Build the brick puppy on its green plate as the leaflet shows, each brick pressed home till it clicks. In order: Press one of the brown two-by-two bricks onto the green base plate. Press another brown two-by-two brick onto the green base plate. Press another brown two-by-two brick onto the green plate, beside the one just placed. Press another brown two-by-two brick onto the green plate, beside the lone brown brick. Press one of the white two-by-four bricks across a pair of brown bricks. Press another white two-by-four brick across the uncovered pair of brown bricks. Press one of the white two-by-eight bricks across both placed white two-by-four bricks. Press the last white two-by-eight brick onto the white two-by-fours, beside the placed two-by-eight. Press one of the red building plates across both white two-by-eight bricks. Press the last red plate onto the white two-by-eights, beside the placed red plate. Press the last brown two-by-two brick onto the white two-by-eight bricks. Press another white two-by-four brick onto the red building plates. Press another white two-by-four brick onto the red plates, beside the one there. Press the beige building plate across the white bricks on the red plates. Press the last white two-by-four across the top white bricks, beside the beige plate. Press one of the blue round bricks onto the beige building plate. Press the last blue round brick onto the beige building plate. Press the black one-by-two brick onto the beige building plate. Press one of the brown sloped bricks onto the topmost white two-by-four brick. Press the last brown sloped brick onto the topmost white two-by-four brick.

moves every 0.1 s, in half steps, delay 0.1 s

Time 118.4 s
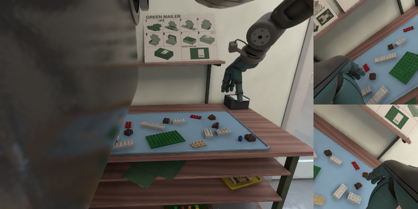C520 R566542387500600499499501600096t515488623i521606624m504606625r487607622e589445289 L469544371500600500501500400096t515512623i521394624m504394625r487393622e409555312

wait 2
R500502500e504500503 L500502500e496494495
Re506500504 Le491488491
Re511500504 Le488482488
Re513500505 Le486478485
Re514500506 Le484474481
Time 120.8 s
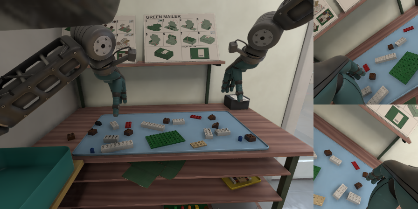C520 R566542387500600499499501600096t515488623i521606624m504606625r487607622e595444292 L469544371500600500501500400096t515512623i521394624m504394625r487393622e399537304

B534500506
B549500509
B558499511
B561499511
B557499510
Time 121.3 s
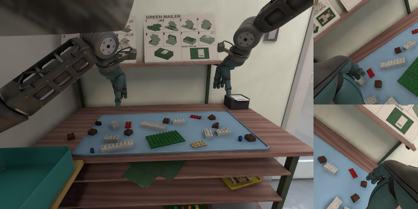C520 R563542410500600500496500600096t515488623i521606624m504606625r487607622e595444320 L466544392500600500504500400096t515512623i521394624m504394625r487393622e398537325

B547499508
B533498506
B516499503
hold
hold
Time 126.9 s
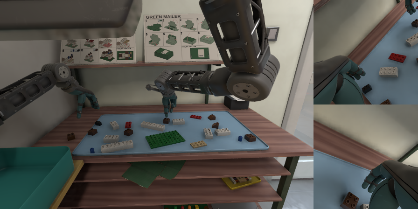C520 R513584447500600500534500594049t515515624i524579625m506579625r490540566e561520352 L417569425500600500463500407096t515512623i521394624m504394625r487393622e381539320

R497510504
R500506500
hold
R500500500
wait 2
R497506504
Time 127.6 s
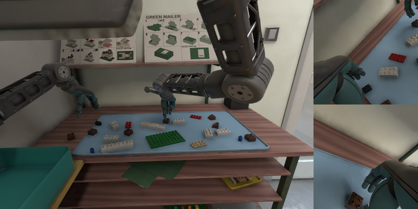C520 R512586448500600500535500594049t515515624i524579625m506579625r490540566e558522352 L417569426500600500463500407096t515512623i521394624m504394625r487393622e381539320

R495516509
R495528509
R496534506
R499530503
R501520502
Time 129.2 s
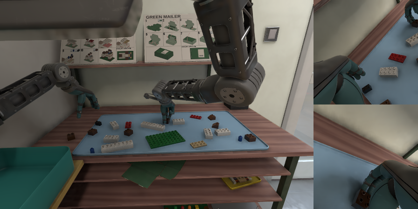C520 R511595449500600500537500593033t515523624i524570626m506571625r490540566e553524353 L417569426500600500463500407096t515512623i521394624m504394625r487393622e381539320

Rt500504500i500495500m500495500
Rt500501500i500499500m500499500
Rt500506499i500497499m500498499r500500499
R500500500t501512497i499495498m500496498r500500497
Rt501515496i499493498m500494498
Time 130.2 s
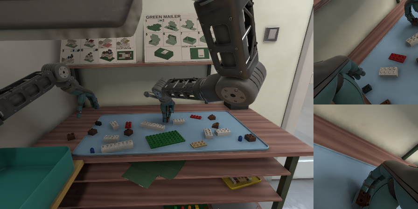C520 R511590449500600500538500593027t515525624i524567625m507567625r490540560e555523353 L417569426500600500463500407096t515512623i521394624m504394625r487393622e381539320

R508450452500528500500r500501497
R513468427500544500500e510506462
R520488408500554500500
R520498404500558500500r500501499
R519500402500558500500
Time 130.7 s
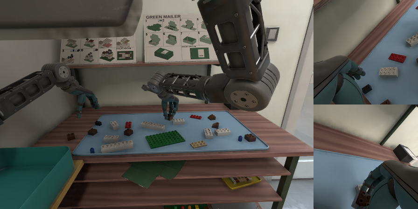C520 R514583434500600501565500576027t515525624i523567625m506567625r490541557e557525346 L417569426500600500463500407096t515512623i521394624m504394625r487393622e381539320

R517502403497558499500
R519506411497556499500r499501499e485516452
R515510421499548498500e486514458
R513518440499538498500
R507526459500524500500
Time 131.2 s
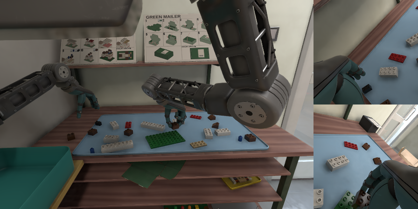C520 R518585410500600500593500537027t515525624i523567625m506567625r489543556e553530331 L417569425500600500463500407096t515512623i521394624m504394625r487393622e381539320

R504528480500514500500
R501520493
R499512498
R500504500
hold
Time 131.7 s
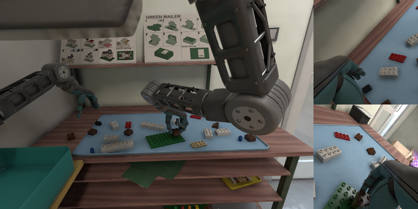C520 R519589408500600500595500531027t515525624i523567625m506567625r489543556e551531328 L417569426500600500463500407096t515512623i521394624m504394625r487393622e381539320

hold
hold
R500506496
R502512490498502501500
R502514490
R500512496
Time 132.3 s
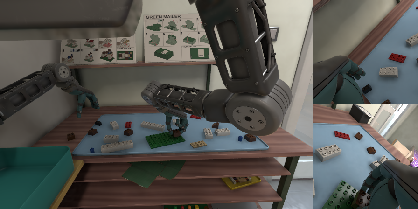C520 R519590407500600500595500531027t515525624i523567625m506567625r489543556e551531328 L417569426500600500463500407096t515512623i521394624m504394625r487393622e381539320

R500510500
R500508500
R500504500
hold
hold
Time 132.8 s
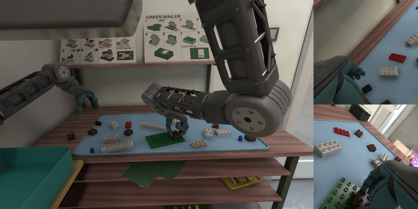C520 R519592406500600500595500530027t515525624i523567625m506567625r489543556e551531327 L417569426500600500463500407096t515512623i521394624m504394625r487393622e381539320

R499504498t501523493i499488497m500489496r501500501
R498508496t502533488i498483495m500485494
R499512494t503533487m500484493
R498516492t503533487i498482494
R498516492r500500499
R500516491
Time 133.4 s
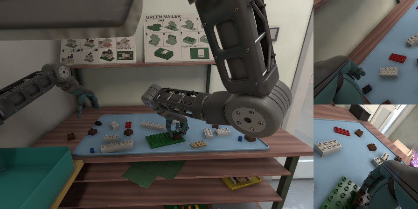C520 R519593406500600501595500530026t516526624i524566625m507567625r490543556e551531327 L417569426500600500463500407096t515512623i521394624m504394625r487393622e381539320

R499518489
hold
R498520487
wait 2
R498508496t501518496i498491498m499492498
R499500503t499500500i500499500m500499500
R499498503t500498500i500502500m500502500
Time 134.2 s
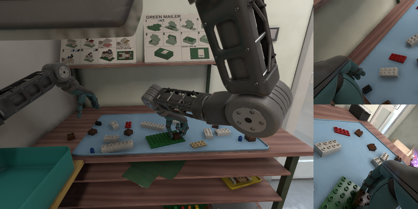C520 R519593406500600500595500530027t516525624i524567625m507567625r490543556e550531327 L417569426500600500463500407096t515512623i521394624m504394625r487393622e381539320

R499496503t500497500i500504500m500504500
R498486501t500491500i500511500m500510500r500499502
R498476501t500490500i500511500m500511500r500498506
R500468500t500494500i500507500m499507500r500498508
R495466503500496500500
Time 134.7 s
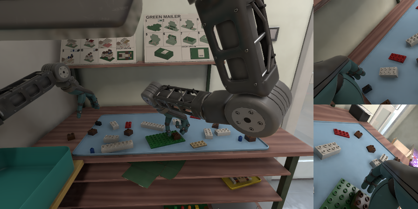C520 R519589406500600500595500530050t516515624i524579625m507579625r490541561e551531327 L417569426500600500463500407096t515512623i521394624m504394625r487393622e381539320

R472468507500488500500r500499504
R447476515499480498500
R421486520499472498500r500500502e475510536
R408494525500468500500i499500500e467510543
R403498525500466500500e462510541
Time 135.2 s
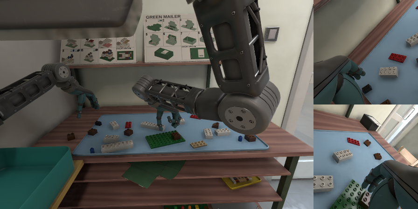C520 R507584410501600499590500544050t516515624i524579625m506579625r490540566e548532331 L417569426500600500463500407096t515512623i521394624m504394625r487393622e381539320

R403500525500466500500e458510538
R403502525498464501500e457510539
R404502527498464501500e457508539
R404500527500464500500e455506540
R406500526501466502500e457502539
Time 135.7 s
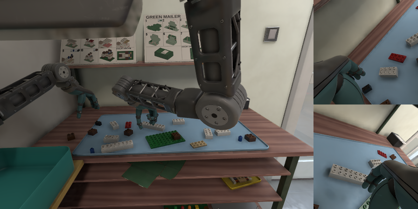C520 R481584417501600499570500572050t516515624i523579625m506579625r490540566e536534344 L417569426500600500463500407096t515512623i521394624m504394625r487393622e381539320

R415502521501470502500
R429504519500474500500
R444508514500480500500
R459508511500484500500
R476510505
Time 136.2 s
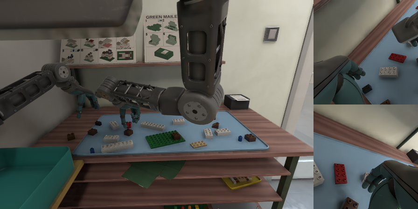C520 R465585422501600499554500584050t516515624i523579625m506579625r490540566e528535350 L417569426500600500463500407096t515512623i521394624m504394625r487393622e381539320

R490508503
hold
hold
hold
R500508496499500503500
R500518491
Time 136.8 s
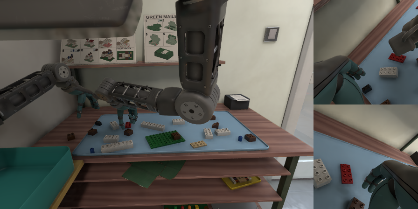C520 R463586422501600499552500585050t516515624i523579625m506579625r490540566e526535350 L417569426500600500463500407096t515512623i521394624m504394625r487393622e381539320

R502530490501500502500
R499534494
R501530497
R500518500
hold
